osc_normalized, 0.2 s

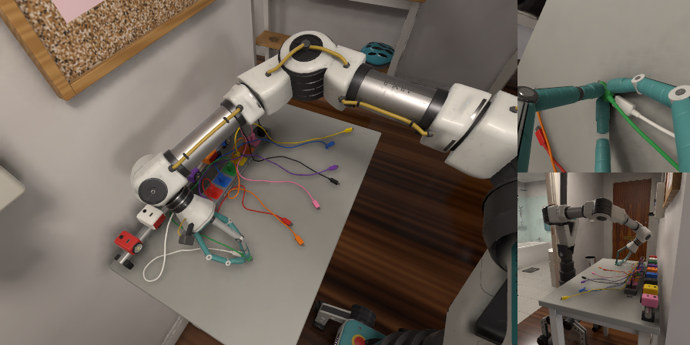R 458 -6 17, -64 -4 -77, 76 5 -64, 6, tips 0 -5 198, 10 4 199, -10 5 199. Base. Camera 277 201 681, 32 -53 -79, -88 -47 -4

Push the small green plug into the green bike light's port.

[0.026, -0.009, 0.054, 0.004, -0.029, 0.000, 1.00, 0.000, 0.000, 0.000, 0.000, 0.000, 0.000, 0.000, 0.000, 0.000, 0.000, 0.000, 0.000]
